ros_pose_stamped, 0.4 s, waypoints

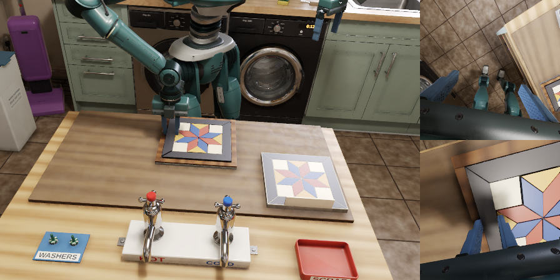R 236 -391 844, 0 0 -100, 72 70 0, 28. L 416 148 1110, 0 0 -100, 0 -100 0, 110. Base. Camera 981 -984 1546, -54 57 -61, 69 72 5
right_pose: {position: {x: 0.2361, y: -0.3914, z: 0.8440}, orientation: {x: -0.390, y: -0.921, z: 0.001, w: 0.001}}
right_gripper: {position: 0.0282}
left_pose: {position: {x: 0.4162, y: 0.1484, z: 1.1101}, orientation: {x: -1.000, y: 0.000, z: 0.000, w: 0.000}}
left_gripper: {position: 0.1100}
base: {forward: 0.0000, left: 0.0000, turn_left: 0.000}

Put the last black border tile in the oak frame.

right_gripper: {position: 0.0432}
left_pose: {position: {x: 0.4163, y: 0.1483, z: 1.1104}, orientation: {x: -1.000, y: 0.000, z: 0.000, w: 0.000}}
base: {forward: -0.0002, left: 0.0001, turn_left: 0.000}
